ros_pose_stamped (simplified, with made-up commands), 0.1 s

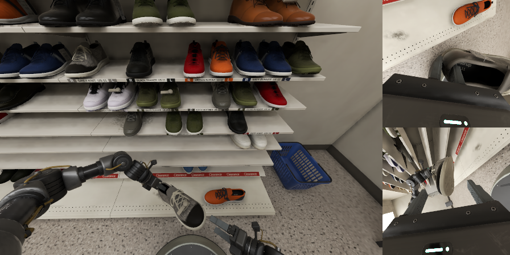R 253 -99 592, 54 78 -32, -18 -26 -95, 95. L 442 164 504, -2 -48 -88, -52 -74 42, 19. Base. Head 0 42. Camera 134 0 1238, 74 0 -67, 0 -100 0
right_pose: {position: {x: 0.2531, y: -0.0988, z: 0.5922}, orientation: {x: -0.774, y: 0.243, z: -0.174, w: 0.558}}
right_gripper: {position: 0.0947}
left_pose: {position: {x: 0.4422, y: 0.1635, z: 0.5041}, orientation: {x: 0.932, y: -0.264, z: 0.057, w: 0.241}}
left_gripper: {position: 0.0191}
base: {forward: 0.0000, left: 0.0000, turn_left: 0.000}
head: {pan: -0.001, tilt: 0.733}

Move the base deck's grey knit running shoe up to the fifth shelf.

right_pose: {position: {x: 0.2534, y: -0.0987, z: 0.6132}, orientation: {x: -0.774, y: 0.243, z: -0.174, w: 0.558}}
left_pose: {position: {x: 0.4419, y: 0.1629, z: 0.5259}, orientation: {x: 0.931, y: -0.263, z: 0.054, w: 0.248}}
left_gripper: {position: 0.0000}
head: {pan: 0.000, tilt: 0.733}
